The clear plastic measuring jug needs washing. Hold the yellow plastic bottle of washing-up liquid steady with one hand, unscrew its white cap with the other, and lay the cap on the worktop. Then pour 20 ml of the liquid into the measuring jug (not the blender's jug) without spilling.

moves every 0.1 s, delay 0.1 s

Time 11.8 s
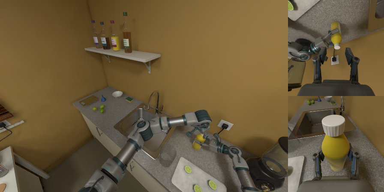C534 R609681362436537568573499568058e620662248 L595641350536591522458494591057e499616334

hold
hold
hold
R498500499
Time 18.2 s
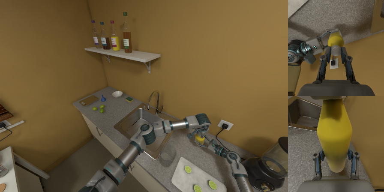C534 R609680362445529578566458562058e619668241 L600652355535591523456494590028e503620331

R498497499501502500500 L498498499481453488500e505508496
L498498499481452488500
L499498499481453487500
L499497499481453487500
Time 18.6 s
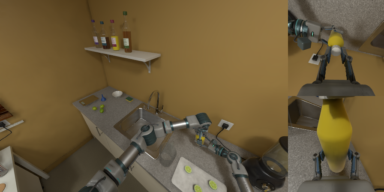C534 R609679362446528579567458561058e620668240 L600651355534591523413522543028e504622330

L499498499481453487500e507509495
R497498499500500500500 L499498499482452487500
L499499499482452487500
L499499499482453487500
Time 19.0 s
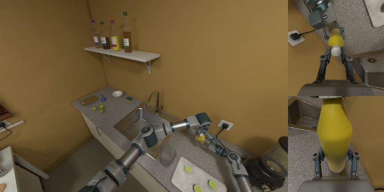C534 R609679362446528579567458561058e619669240 L600651355534591523414540467028e505625329

L499498500482452486500
L499498500482452486500
L499497500482453487500e507511493
L500497500483452487500
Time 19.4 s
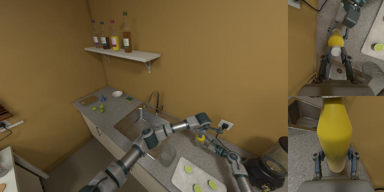C534 R609679362446528579568459561058e619669241 L600651354534592522468533411028e506628328

L500498500483452487500
L499498500483452486500
L499498500483452487500
L499498501484455488500e504500497
